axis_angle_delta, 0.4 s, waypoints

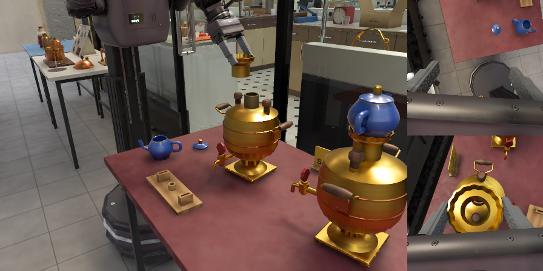R 681 4 360, 56 13 -82, 23 -97 0, 80. L 342 262 462, 33 -28 -90, -42 -90 12, 110. Base. Camera 1359 -682 540, -72 57 -40, 63 77 -4

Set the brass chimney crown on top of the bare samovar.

right position: 4.6 0.3 -3.4; rotation: 0.02 -0.03 1.00 8.5; gripper: 7.0
left position: 0.0 0.0 0.0; rotation: 0.17 0.98 -0.05 0.1
